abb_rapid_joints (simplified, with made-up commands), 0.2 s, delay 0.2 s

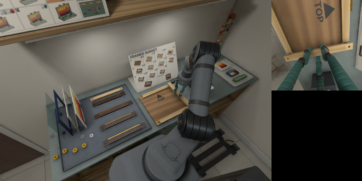R joints 74 -34 54 90 -11 42 6, 421 -423 49, 0 0 -100, 85 53 0, 38. Torso joints 757. Base. Head -26 50. Camera 9 136 826, 58 -28 -77, -43 -90 0
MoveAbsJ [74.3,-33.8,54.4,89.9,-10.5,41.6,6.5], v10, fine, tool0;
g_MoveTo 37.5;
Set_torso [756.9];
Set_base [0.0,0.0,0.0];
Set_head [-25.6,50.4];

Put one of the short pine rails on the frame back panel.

MoveAbsJ [74.1,-33.3,57.2,88.9,-9.9,39.4,6.8], v80, fine, tool0;
g_MoveTo 27.7;
Set_base [0.0,0.1,0.0];
Set_head [-25.5,50.4];
